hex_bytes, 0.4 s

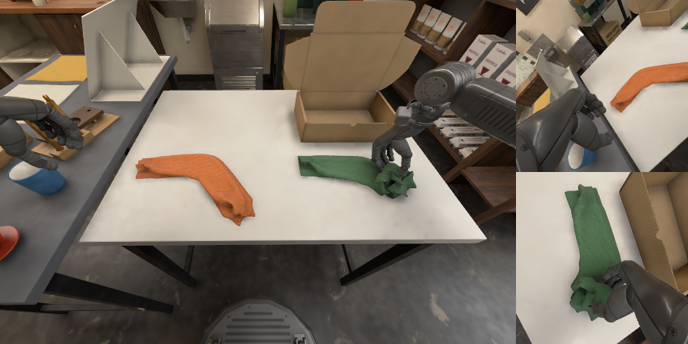R 361 409 333, 32 80 -50, -43 59 68, 32, tips 15 23 124, 21 70 125, 4 70 125, -12 71 121, -28 73 109. L -361 261 253, 0 100 0, -21 0 -98, 39, tips 15 -20 124, 21 -74 125, 4 -73 126, -13 -74 122, -27 -76 109. Base. Head 0 43. Camera 424, 0 78 62, 100 0 0

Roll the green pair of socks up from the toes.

8076DA7033E37F48067FB7FF7A080080186480280086780180086680280185B7FF7FF8027FF800800800995800800800800800800800800800800800800800800800800800800800800
